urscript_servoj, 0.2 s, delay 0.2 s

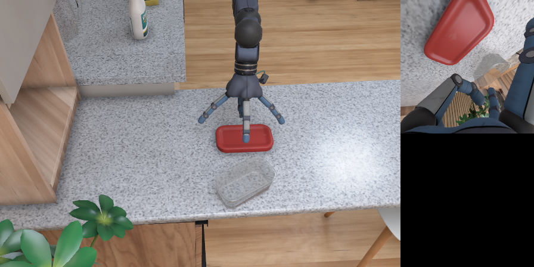R joints 12 -19 117 6 -74 -7, 285 -79 90, 39 -12 -91, 89 -18 41, 43, tips 0 27 97, 113 0 130, 0 86 147, -113 0 130. Torso joints 546. Base. Camera 936 -353 842, -64 15 -75, 23 97 0
servoj([0.2139, -0.3247, 2.0391, 0.1131, -1.2892, -0.1249])
rq_move(183)
set_thumb([0.000, 0.027, 0.097])
set_index([0.113, 0.000, 0.130])
set_middle([0.000, 0.086, 0.147])
set_ring([-0.113, 0.000, 0.130])
set_torso([0.546])
set_base([0.000, 0.000, 0.0000])

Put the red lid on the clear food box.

servoj([0.3135, -0.4123, 2.0232, -0.1493, -1.1774, 0.0106])
rq_move(182)
set_index([0.112, 0.000, 0.131])
set_ring([-0.112, 0.000, 0.131])
set_base([0.000, 0.000, -0.0002])
